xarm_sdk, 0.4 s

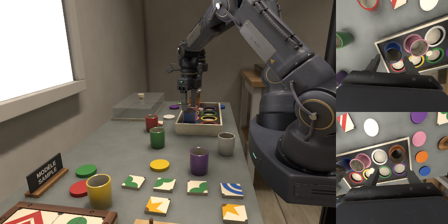R 379 -394 152, 0 0 -100, -14 -99 0, 72. L 403 -177 115, 1 0 -100, -41 -91 0, 66. Base. Camera 320 740 366, 18 -94 -29, -98 -18 -3
right.set_servo_cartesian([379.0, -393.6, 151.9, -179.8, -0.1, -8.1])
right.set_gripper_position(559)
left.set_servo_cartesian([403.4, -176.6, 115.0, -179.9, -0.3, -23.9])
left.set_gripper_position(510)
base.move(0.0, 0.0, 0.0)

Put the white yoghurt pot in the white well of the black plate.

right.set_servo_cartesian([356.0, -313.2, 152.2, -179.7, -0.1, -3.2])
right.set_gripper_position(576)
left.set_servo_cartesian([444.1, -109.1, 138.3, -180.0, -1.4, -23.9])
left.set_gripper_position(571)
base.move(-0.2, -0.1, 0.0)
